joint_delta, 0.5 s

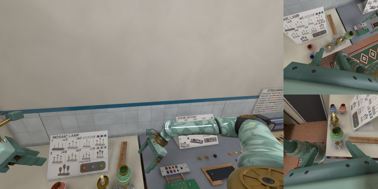R joints 55 81 -76 118 124 -49 137, 363 -263 329, 19 65 -73, 96 -27 0, 95. L joints 78 37 -59 104 116 -101 -149, 483 98 502, 23 -45 -86, -89 -46 0, 45. Torso joints 530. Base. Head -36 20. Camera 95 -55 809, 76 -55 -34, -59 -81 0

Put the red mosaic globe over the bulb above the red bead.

R500500500501499500501500 L500501500501500500500500 B521527335 E500500
